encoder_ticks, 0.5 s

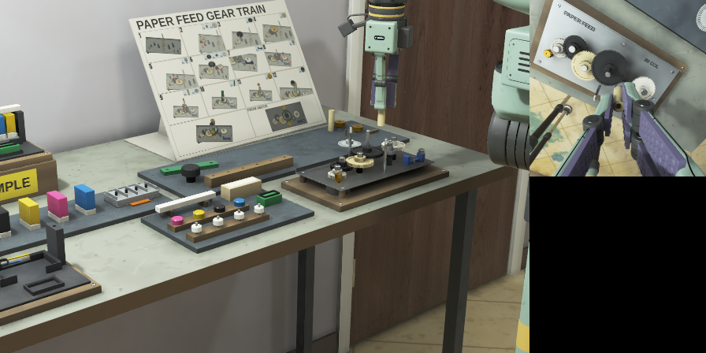R joints 74 114 -61 124 -54 98 30, 553 -14 157, 0 -1 -100, 48 -88 1, 9. Torso joints 553. Base. Camera -505 1156 570, 72 -61 -34, -64 -77 1
2890,3348,1350,3458,1432,3163,2391,9,553,0,0,2048

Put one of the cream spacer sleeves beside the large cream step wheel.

2901,3352,1382,3524,1470,3138,2450,0,553,0,0,2048
